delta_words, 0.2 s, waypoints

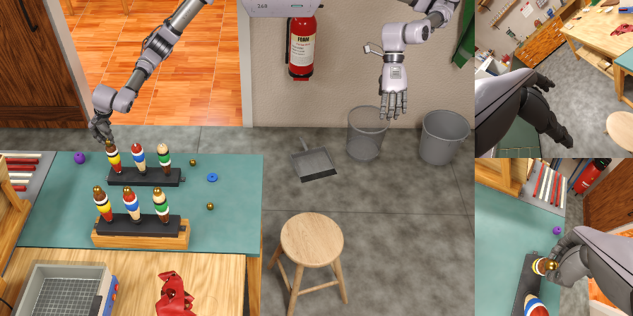R -548 1261 1273, 27 95 -14, -86 31 42, 21, tips 13 28 124, 22 64 125, 5 65 125, -12 42 56, -28 39 51. L 428 1048 1188, 0 100 0, 8 0 100, 96, tips 15 12 123, 26 -105 124, 5 -106 125, -16 -106 122, -40 -102 103. Base. Camera 1482, -3 73 68, 100 5 0

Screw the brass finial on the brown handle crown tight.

R up 1 near 1 cw 28 close 15t504522493i499488496m500491497r500499500l500500501 L right 0 tipaway 0 B500500500
